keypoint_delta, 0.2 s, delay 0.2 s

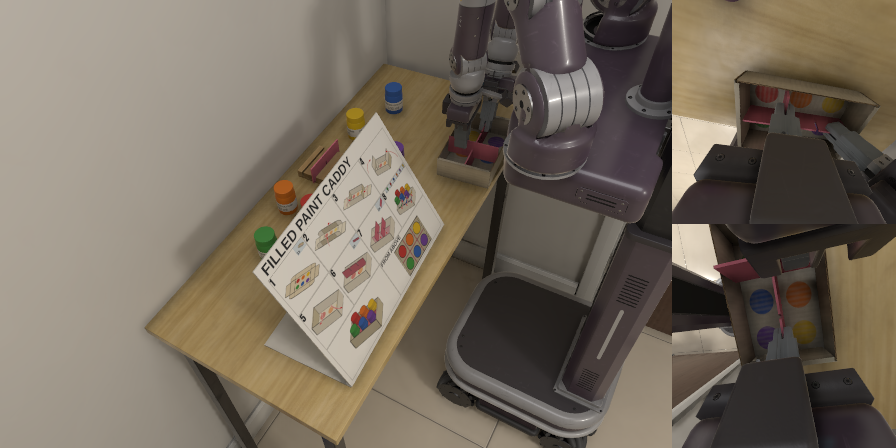R 268 925 1086, -19 91 -38, -89 1 46, 2. L 200 907 1017, 0 100 1, 47 -1 88, 2. Base. Camera 969, -8 75 65, 99 10 0

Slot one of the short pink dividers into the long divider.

R500500500496500502504500498 L500511500497500496501500504 B500500500
